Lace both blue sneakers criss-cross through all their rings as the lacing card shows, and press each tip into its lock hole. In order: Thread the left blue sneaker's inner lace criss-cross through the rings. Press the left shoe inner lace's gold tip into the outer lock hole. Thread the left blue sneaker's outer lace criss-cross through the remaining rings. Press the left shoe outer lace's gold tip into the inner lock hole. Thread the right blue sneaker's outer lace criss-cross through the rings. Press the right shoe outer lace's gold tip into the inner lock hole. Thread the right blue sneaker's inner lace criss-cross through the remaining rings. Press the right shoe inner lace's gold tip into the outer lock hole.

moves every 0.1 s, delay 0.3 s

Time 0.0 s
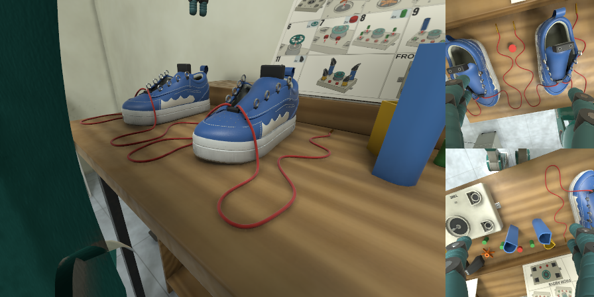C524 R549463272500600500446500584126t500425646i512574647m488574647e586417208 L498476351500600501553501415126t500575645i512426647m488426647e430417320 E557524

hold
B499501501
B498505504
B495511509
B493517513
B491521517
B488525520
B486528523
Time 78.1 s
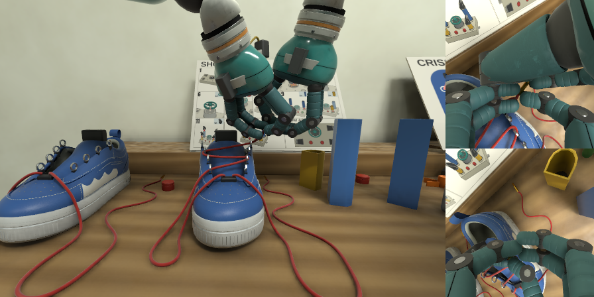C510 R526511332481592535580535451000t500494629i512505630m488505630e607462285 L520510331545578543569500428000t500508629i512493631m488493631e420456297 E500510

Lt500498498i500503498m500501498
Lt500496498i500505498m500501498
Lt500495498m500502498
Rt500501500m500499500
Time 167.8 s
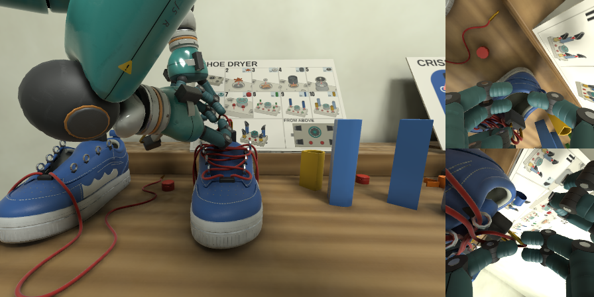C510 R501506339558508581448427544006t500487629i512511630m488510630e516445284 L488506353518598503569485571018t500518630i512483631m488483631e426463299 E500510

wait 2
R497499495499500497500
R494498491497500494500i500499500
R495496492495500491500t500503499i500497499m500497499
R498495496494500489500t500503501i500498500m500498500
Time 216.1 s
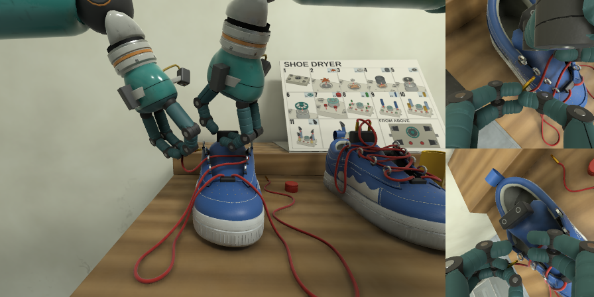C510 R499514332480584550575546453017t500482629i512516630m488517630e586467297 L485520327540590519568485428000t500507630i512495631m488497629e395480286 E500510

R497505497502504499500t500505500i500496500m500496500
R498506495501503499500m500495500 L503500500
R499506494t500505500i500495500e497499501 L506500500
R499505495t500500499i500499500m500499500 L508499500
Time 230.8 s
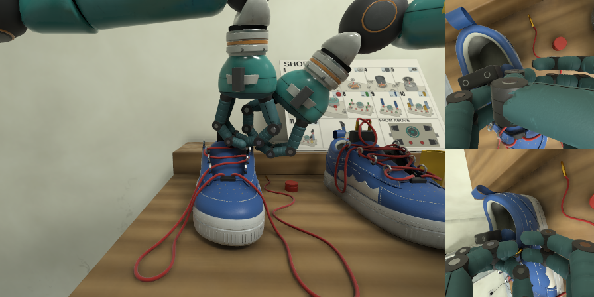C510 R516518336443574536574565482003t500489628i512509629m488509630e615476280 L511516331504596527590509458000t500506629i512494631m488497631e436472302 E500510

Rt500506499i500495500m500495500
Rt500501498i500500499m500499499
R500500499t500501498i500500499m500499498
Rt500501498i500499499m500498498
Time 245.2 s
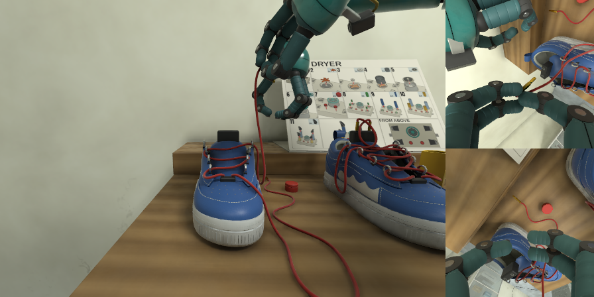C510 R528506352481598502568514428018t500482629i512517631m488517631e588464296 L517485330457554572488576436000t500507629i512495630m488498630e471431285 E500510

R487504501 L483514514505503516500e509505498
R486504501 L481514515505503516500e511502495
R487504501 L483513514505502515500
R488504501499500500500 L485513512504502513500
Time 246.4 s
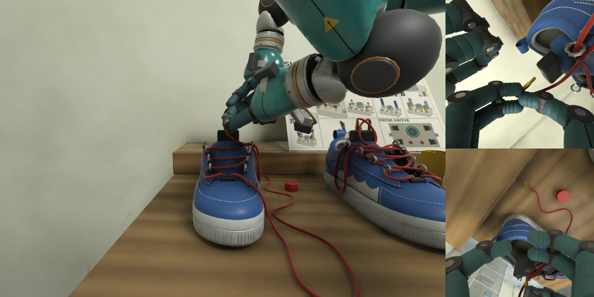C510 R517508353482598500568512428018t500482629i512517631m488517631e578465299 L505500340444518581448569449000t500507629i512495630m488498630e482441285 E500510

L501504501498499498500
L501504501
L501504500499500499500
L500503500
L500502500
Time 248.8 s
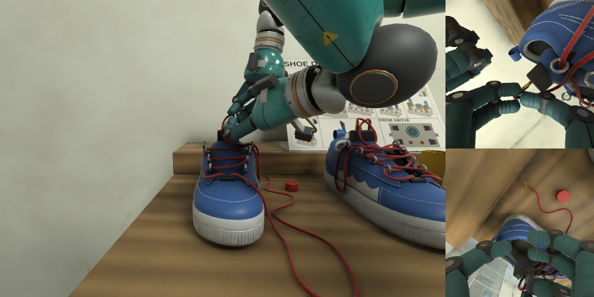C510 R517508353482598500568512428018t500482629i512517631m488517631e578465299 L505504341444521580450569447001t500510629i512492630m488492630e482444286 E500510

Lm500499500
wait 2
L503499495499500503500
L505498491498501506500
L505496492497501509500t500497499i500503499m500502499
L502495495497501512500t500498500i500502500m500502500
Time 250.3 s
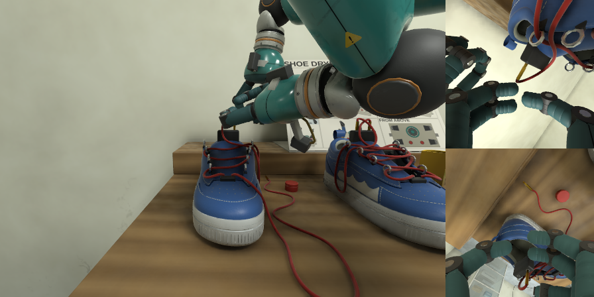C510 R517508353482598500568512428018t500482629i512517631m488517631e578465299 L505500337441509581428539443002t500510627i512491629m488490629e488443281 E500510

L494497507495502517500
L492498510495501516500
L495499507497501509500
hold
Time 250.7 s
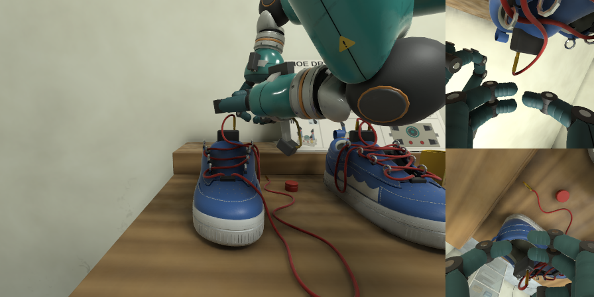C510 R517508353482598500568512428018t500482629i512517631m488517631e578465299 L504497338442501582419515443005t500512629i512489630m488489631e490441280 E500510

L500500500500500500500
hold
L500501500
L500503500
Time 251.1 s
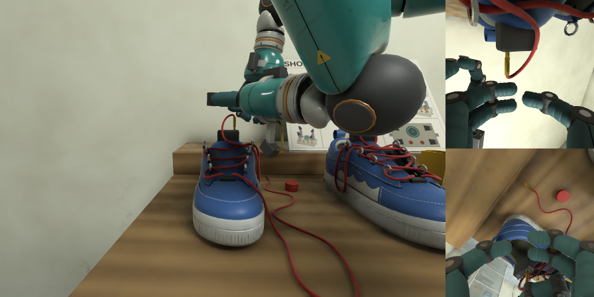C510 R517508353482598500568512428018t500482629i512517631m488517631e578465299 L502496340444496583417500444005t500512629i512489630m488489631e490441280 E500510

L501505500
L502506501
L502505501
L501506500
L500506499
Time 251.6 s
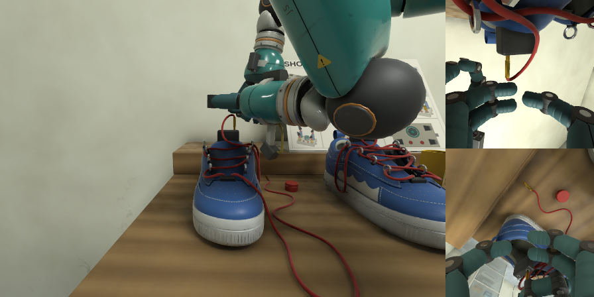C510 R517508353482598500568512428018t500482629i512517631m488517631e578465299 L502497340444496582418500443005t500512629i512489630m488489631e490442280 E500510

L500506499
Li500501500
hold
hold
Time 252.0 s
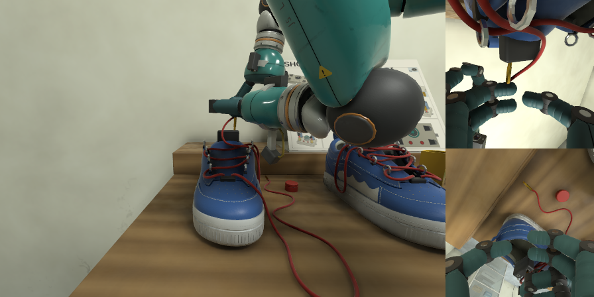C510 R517508353482598500568512428018t500482629i512517631m488517631e578465299 L502499341443495582418501443006t500512629i512488631m488489631e491444280 E500510

Li500502499
hold
Li500503499
hold
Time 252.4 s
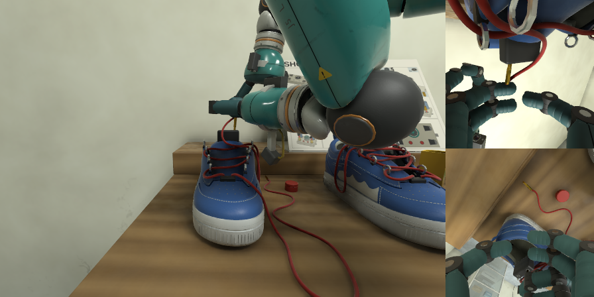C510 R517508353482598500568512428018t500482629i512517631m488517631e578465299 L502499341443495582418501443006t500512629i512488632m488489631e491444280 E500510

Li500503498
L500505499
L499506498
L499507498
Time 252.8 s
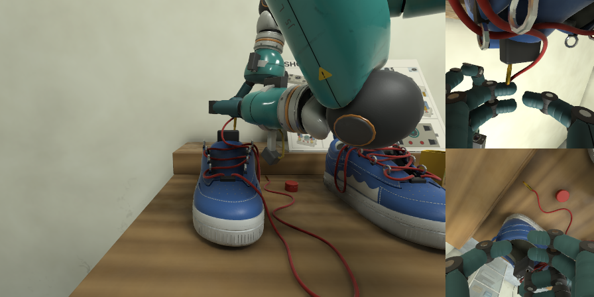C510 R517508353482598500568512428018t500482629i512517631m488517631e578465299 L502499341443496582418501443006t500512629i512489632m488489631e491444280 E500510

L500508499
L500509499
L500508499
L501508499i500500499
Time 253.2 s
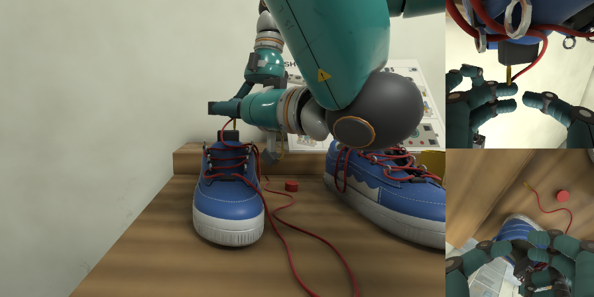C510 R517508353482598500568512428018t500482629i512517631m488517631e578465299 L502499340443495582418501443005t500512629i512490631m488489631e491444280 E500510

L501509499
L501509499
hold
L501504499
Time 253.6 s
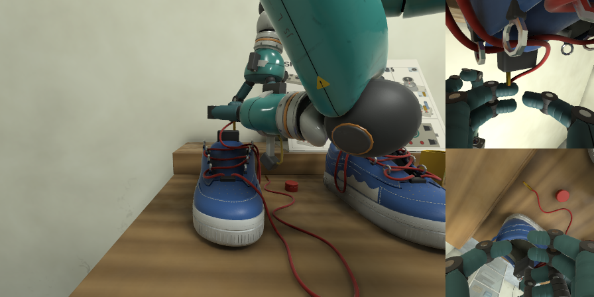C510 R517508353482598500568512428018t500482629i512517631m488517631e578465299 L502501340443495582418501443005t500512629i512490630m488489631e491446281 E500510

L501497499i500500499
L501492499
L501489499
L500490500
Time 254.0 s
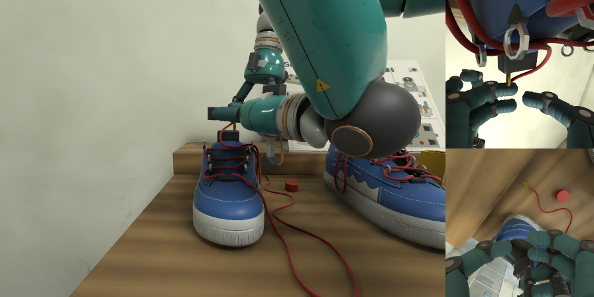C510 R517508353482598500568512428018t500482629i512517631m488517631e578465299 L502501341443495582418501443005t500512629i512489630m488489631e491446281 E500510

Li500499501
L500499500
hold
hold
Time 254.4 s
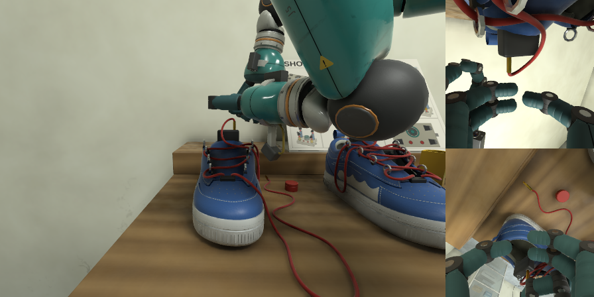C510 R517508353482598500568512428018t500482629i512517631m488517631e578465299 L502497340444496582417500444005t500512629i512490629m488489631e490442279 E500510

R505494500 L502497497497500497500
R512485500t500502500i500498500m500498500 L504493493493501492500t500502500i500498500m500498500
R515481499i500499500 L505490491491502489500t500506500i500494500m500494500
R514483499t500501500m500499500 L505490490491502488500t500506500
R511492500500499499500t500501499i500499499m500499499 L502494492490501487500
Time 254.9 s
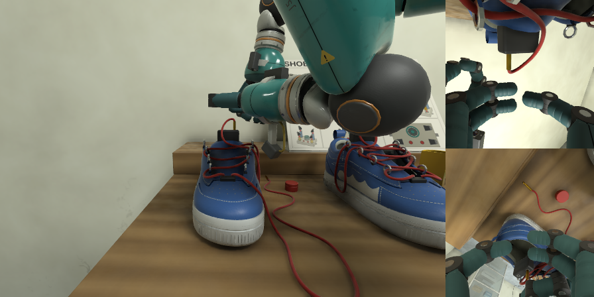C510 R518507353482598500568512428018t500482629i512517631m488517631e579464299 L503496340444499583417500444006t500512629i512489630m488489631e490441279 E500510

R507502500500497497500t500504498i500496498m500497498 L497497494489501487500
R505509500500497497500t500500501i500499500m500499500 L494498495489502487500
R504510499500497497500t500502500i500498500m500498500 L494498495489502486500
R505510499500497497500t500499501i500501501m500500501 L495499494489502486500
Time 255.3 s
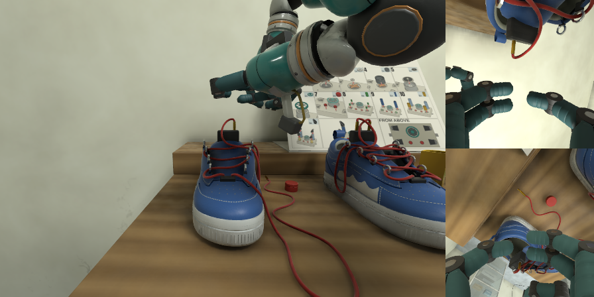C510 R524501352483598500569512428015t500484629i512516630m488515631e582461298 L504493336448520583417508445017t500517629i512484630m488484631e482431279 E500510

R504510500500497497500t500501499i500499500m500499500 L495499495489502486500
R504510500500497496500t500500501i500500501 L494499495489502486500e462495509
R504510499501496496500t500501500i500499500 L494500495488501486500e458503513
R504510499501496497500t500504498i500497498m500496498 L493499495489501487500e459505511
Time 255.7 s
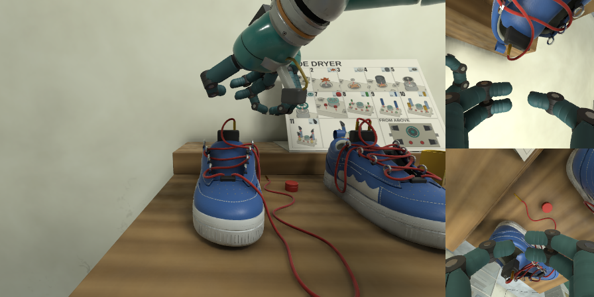C510 R526504352487599499573509432011t500486629i512514630m488513630e582462298 L502493333457543579417516446018t500518629i512483630m488483631e468424281 E500510

R505510500500497497500t500501500i500499500m500499500 L493499496489502487500e461502506
R504509500500497497500m500500501 L494499496489502486500
R504510499500497497500 L494499495489502486500
R504511499500497497500 L494500495489502486500
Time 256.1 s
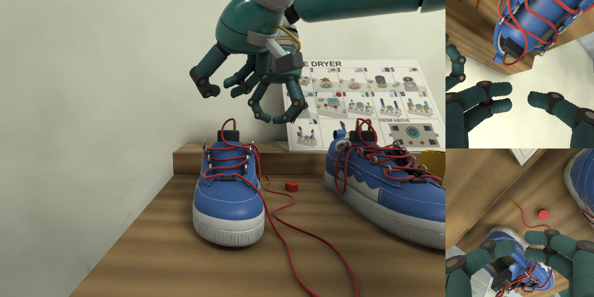C510 R528509352492600500577506436009t500487629i512513630m488512630e583464298 L500493330470564571420524445018t500518629i512483630m488483631e451424286 E500510

R504510500500497497500 L494500495489502486500
R503512500500497497500 L495502495488502487500
R501514499500498498500 L496503495489502487500
R499516499 L497506496489502486500
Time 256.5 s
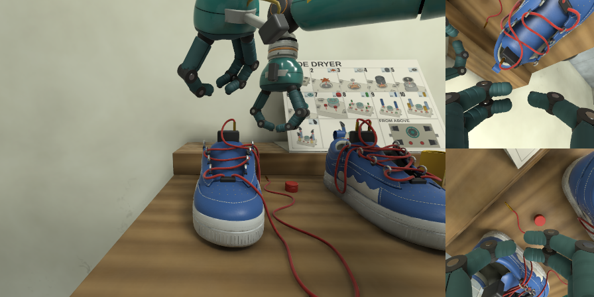C510 R530513352497600500579502439008t500487629i512513630m488512631e583465298 L498493328488579560424531443018t500518629i512483630m488483631e435425287 E500510

R498518500 L498508495489502486500
R498519500 L498509495489502486500
R498519500 L498509495489502486500
R497519500 L498510495489502486500
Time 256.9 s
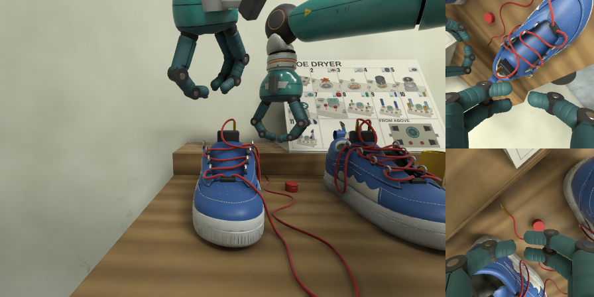C510 R531519351500600500581500442008t500487629i512513630m488512631e583468298 L496495326507589546429536440018t500518629i512483630m488483631e421430287 E500510

R497519500 L499510495489502486500e479516497
R499513501 L499506496492502490500
R500506500
hold
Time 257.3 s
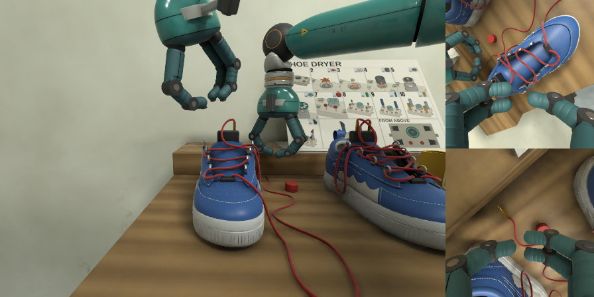C510 R530528351500600499581500442008t500487629i512513630m488512631e582472298 L496499323527591530435540436018t500518629i512483630m488483631e409438286 E500510

hold
R496500511500496500500t500501500i500499500m500499500 L500501500493483496500
R493501521500493499500t500501499m500498499 L500501501487466492500
R493508517500495499500t500499500i500500501m500499500 L500500501485460490500
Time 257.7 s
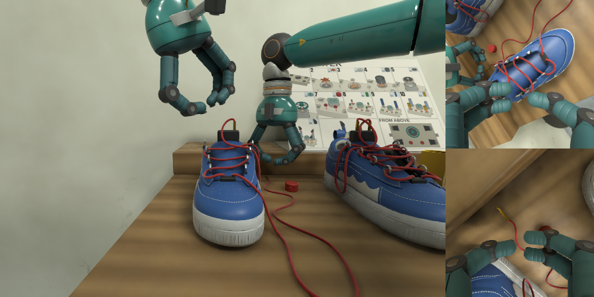C510 R529531352500600499581500442008t500487629i512513630m488512631e582473298 L496500322535591523437541434018t500518629i512483630m488483631e405440285 E500510

R497516508t500500501i500499500 L500500500485460490500e502494498
R500521503501499500500t500500501 L500500499485460490500
R500521501 L500500500485460490500
R500517500 L500500500484460490500e502494498
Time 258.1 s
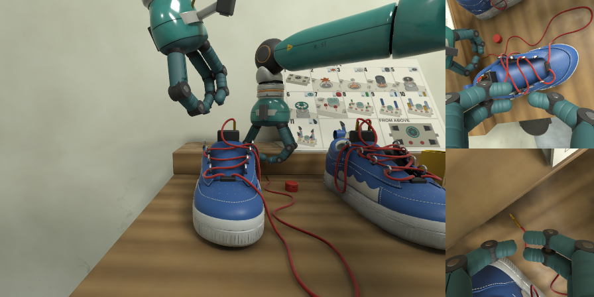C510 R527532357501600499585499447007t500488629i512512631m488511630e575474300 L496500322535591523473534410018t500518629i512483630m488483631e406440285 E500510

R500511500 L500500500484460490500
R500508500 L500500500485460490500
R500507500 L499500500486463491500
R500505500 L500500500491477495500
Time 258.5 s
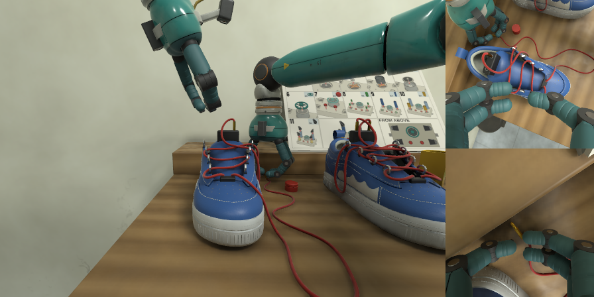C510 R527541358501600500585499448007t500487630i512512631m488511631e574478300 L496501322535591523534511406018t500518629i512483630m488483631e406437284 E500510

L500500501
hold
Rm500501502 L500500501500500500500
L500500500e500496498
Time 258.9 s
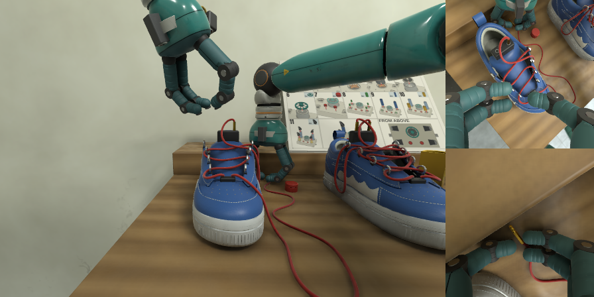C510 R527543358501600500585499448007t500487630i512511631m488511629e574480300 L496501322535591523574488434018t500518629i512483630m488483631e407436284 E500510

Rm500501503
hold
Rt500504500i500496500m500498502
Rt500505500i500495500m500497502
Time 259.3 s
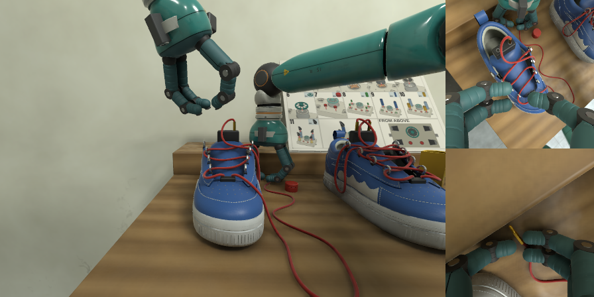C510 R527543358501600500585499448007t500487630i512511631m488511629e574480300 L496501322535591523575488435018t500518629i512483630m488483631e407435284 E500510

Rt500505500i500495500m500501501
Rt500504500i500495500
R499503500t500504500i500495500 L500500501499497499500
R500499500t500500499i500499499m500501501 L500500501494483495500
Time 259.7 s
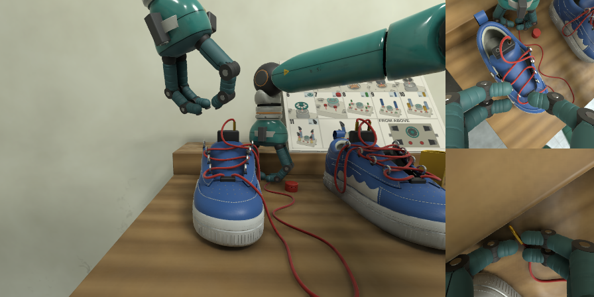C510 R527543358501600500585499448002t500490630i512509631m488510629e574480300 L496500322535591523575488435018t500518629i512483630m488483631e407435284 E500510

R500495500t500502498i500498498m500498501 L500500500488468492500
R500492500t500503497i500496497m500497500 L500500500485461491500
R500490500 L500500500485461490500e503492497
R500490500i500497499 L500500500485460490500
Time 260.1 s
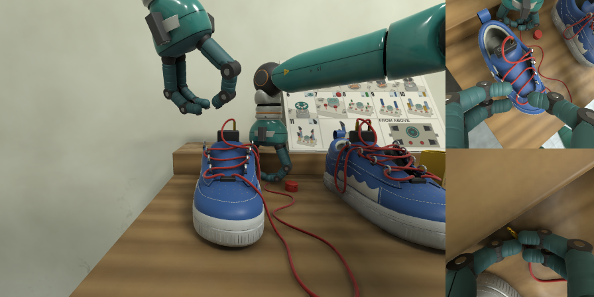C510 R527543358501600500585499448000t500493630i512506632m488510629e574479300 L496500322535591523581483444018t500518629i512483630m488483631e407435283 E500510

R500491500 L500500500486463491500
R500495500 L500500500491476494500
hold
hold
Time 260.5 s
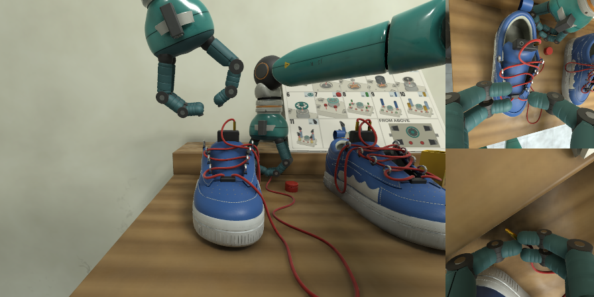C510 R527539358500600500585500448000t500494629i512505630m488508629e574478300 L496501322535591523593463503018t500518629i512483630m488483631e408432282 E500510

hold
R500489497 L500500500498493500500
R500478493 L500500500496485501500
R501473490501497500500 L501500500496483501500
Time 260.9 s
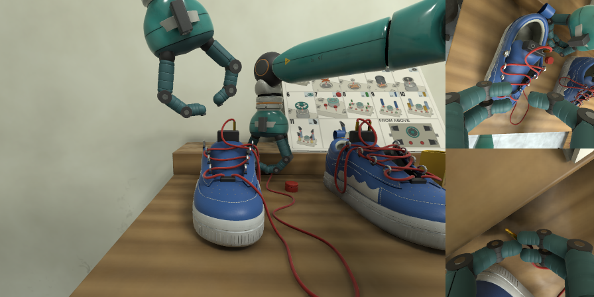C510 R527538358501600500585499448000t500494629i512505630m488507629e574477300 L496501322535591523588460525018t500518629i512483630m488483631e408431282 E500510

R502475487502492499500 L501500500496484501500e513489499
R503477485503488499500 L500500500496484501500
R504478483504484499500 L501499500496485501500
R504479482504483499500e520485493 L501500500496485501500
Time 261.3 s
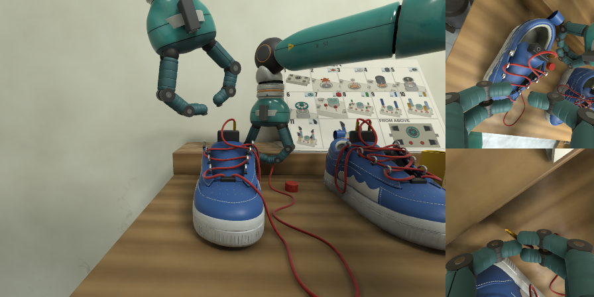C510 R527530355501600501586500449000t500494629i512505630m488507629e577473300 L496501322530592525582462542018t500518629i512483630m488483631e411429282 E500510

R504479482505482498500 L501500500496486501500
R503482482505482498500 L500502498497488501500
R500487482504483499500 L501503496498490501500
R498493482504483499500 L501505494499494501500
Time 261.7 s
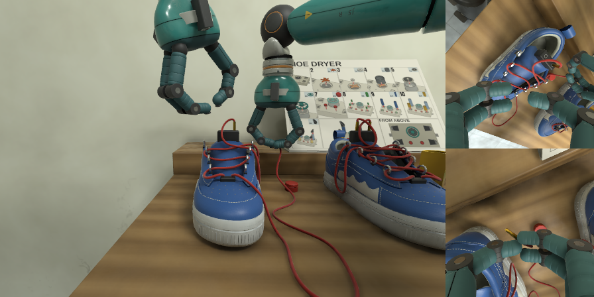C510 R529520348501600507595501469000t500494629i512505630m488507629e586467297 L496500322523594525570466562018t500518629i512483630m488483631e416426282 E500510

R496497482504483499500 L501507492499497500500
R494501483504483499500 L502509489499498500500
R493504483505482499500 L502510489
R494505482505483498500 L502510489
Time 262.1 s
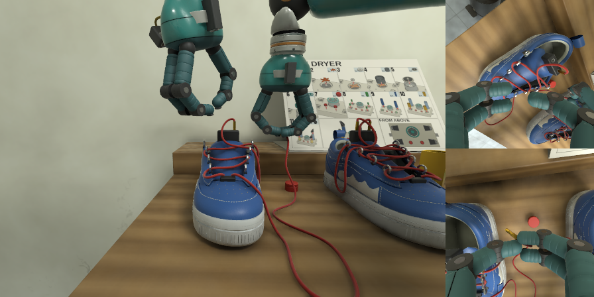C510 R529514341501599515600500496000t500494629i512505630m488507629e593463294 L496502320518595525561469573018t500518629i512483630m488483631e419424282 E500510

R493504482504483498500 L502510489
R493504483504483499500 L502510488
R493504483505482499500 L502510488
R493504483505483499500 L502509489
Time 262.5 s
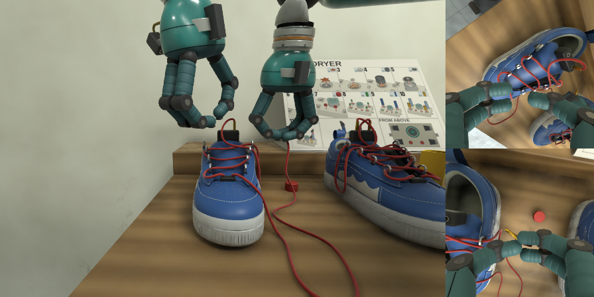C510 R526515333498597522597497522000t500494629i512505630m488507629e597464292 L497506316518595525559469574018t500518629i512483630m488483631e420424283 E500510

R493505482504483499500 L502509489
R494505482505482499500 L502510489e506497500
R494504483505483499500 L502510488
R493504483505483499500 L502510488
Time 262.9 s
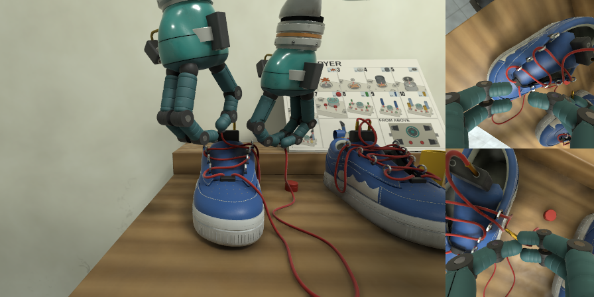C510 R523517326493596528588492546000t500494629i512505630m488507629e599464290 L498510311518595525559469574018t500518629i512483630m488483631e421424283 E500510

R493505483504483499500e504498497 L502510489
R495507488503486499500e502500498 L503511493
R497509494503490499500 L504512496
R499513499 L505514501
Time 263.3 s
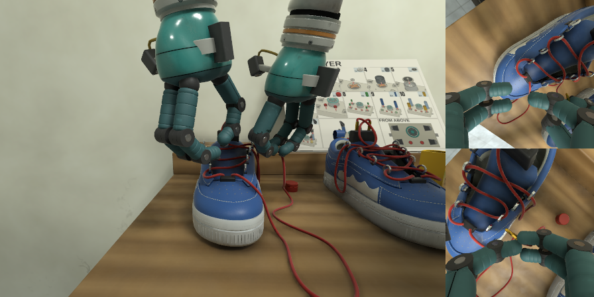C510 R520519318487593533573487567000t500494629i512505630m488507629e602466289 L499514306518595525559469574018t500518629i512483630m488483631e424423283 E500510

R500513504 L505514504
R500509504500500500500 L503509504
L501503501
hold
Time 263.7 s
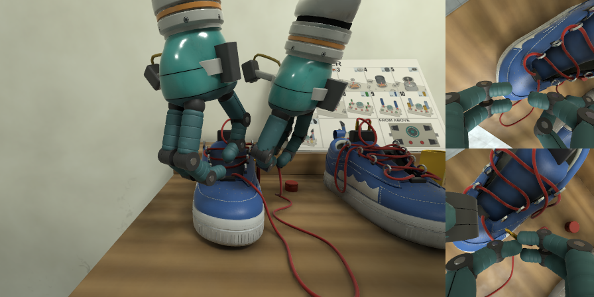C510 R518523315483592535562483577000t500494629i512505630m488507629e603467289 L501520304518595525560470574018t500518629i512483630m488483631e428425286 E500510

hold
R498501501498501502500
R497502502496502504500
R496502502495502505500
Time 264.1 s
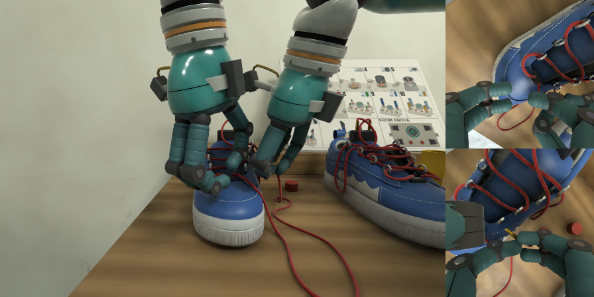C510 R518525316483592535561483577000t500494629i512505630m488507629e603468289 L502522305518595525559469574018t500518629i512483630m488483631e429427287 E500510

R496501502495501505500 L500500501501501501500
L502500504504501504500
L503500507507502508500
L504500508508502510500
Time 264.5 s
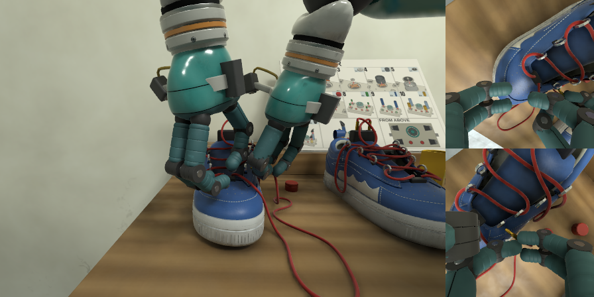C510 R517526316479593530564489576000t500494629i512505630m488507629e604469288 L502522305518595525559469574018t500518629i512483630m488483631e429426287 E500510

R499500499 L503499509508502510500t500495500i500504500m500505499
R496500499 L499495511505501506500t500494500i500505500
R492499499 L495491514m500505500
R490498499 L493490516t500500499i500501500m500501500
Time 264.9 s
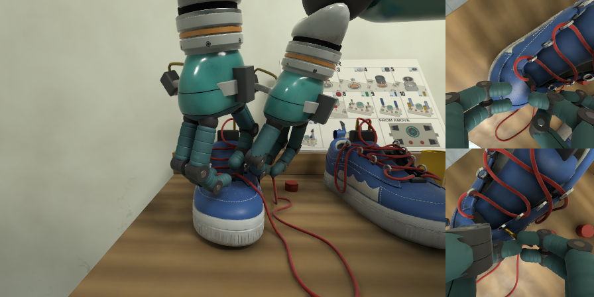C510 R516526317477593528564493576000t500494629i512505630m488507629e604470288 L502522308509594533564470570018t500518629i512483630m488483631e437425287 E500510

R490498499499500501500 L494491516t500499499i500501499m500502499
R494499499499498506500 L499496511t500501500i500501500m500501500
R498500499499497511500 L505502505t500499499i500502499m500502499
R500500500499496514500 L507505502t500497499i500503499m500503499
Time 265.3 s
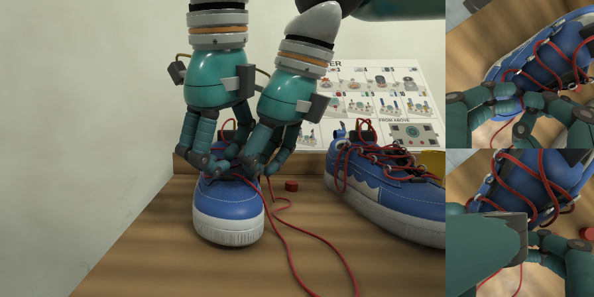C510 R514525316477593528564493576000t500494629i512505630m488507629e602470290 L501519313504593537567470568008t500513629i512487630m488488631e437424286 E500510

R500499500499495514500 L507505502t500500501i500500501m500500501
R499499500499495514500 L507505502t500498500i500501500m500501500
R499499500499496514500 L506505502t500500501i500500501m500499501
R500499500500498509500 L506505502
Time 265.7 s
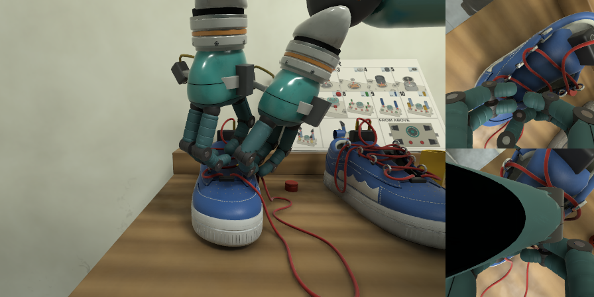C510 R512525316463589525561503579000t500494629i512505631m488507629e607473286 L502519316504593536567470568006t500512628i512489630m488490630e437425287 E500510

L505504502
hold
hold
Lt500501501
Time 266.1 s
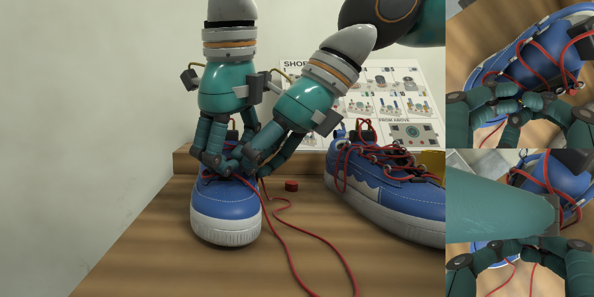C510 R511525316447582522555514582000t500494629i512505631m488507629e614477281 L505521318504593537567470568005t500511629i512489630m488490630e440427288 E500510

hold
Lt500499501i500502500m500501500
Lt500496501i500505500m500505500
Lt500496500
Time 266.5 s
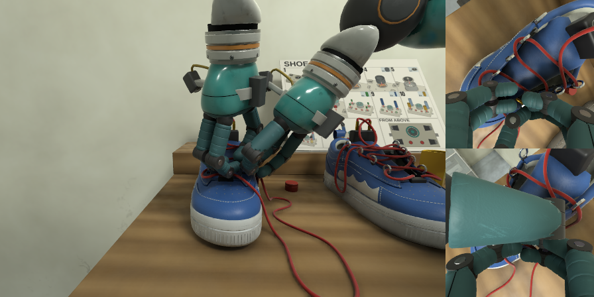C510 R511525316446582522555514582000t500494629i512506631m488507629e614477280 L505521318504593537567470568005t500511629i512489631m488489631e441427288 E500510

Lt500496500i500505500m500505500
L500501501t500496500i500505500m500499499
Lt500496500i500505500m500499499
Lt500496500i500505500
